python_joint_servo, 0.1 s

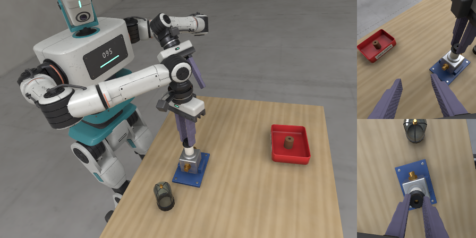R joints 101 21 -94 76 -80 93 -24, 528 -96 146, 0 0 -100, -98 19 0, 25. L joints 83 39 -64 131 -117 93 63, 464 78 219, 60 -24 -77, -37 -93 0, 58. Torso joints 360. Base. Camera 875 -568 713, -48 61 -63, 84 53 -13
right.servo_j([1.756, 0.360, -1.633, 1.330, -1.403, 1.617, -0.412])
right.gripper.move(0.025)
left.servo_j([1.451, 0.679, -1.120, 2.282, -2.043, 1.627, 1.098])
left.gripper.move(0.058)
torso.move(0.360)
base.move(0.000, 0.000, 0.000)

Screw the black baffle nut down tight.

right.servo_j([1.772, 0.362, -1.657, 1.335, -1.383, 1.602, 0.067])
right.gripper.move(0.014)
left.servo_j([1.452, 0.679, -1.119, 2.282, -2.042, 1.629, 1.099])
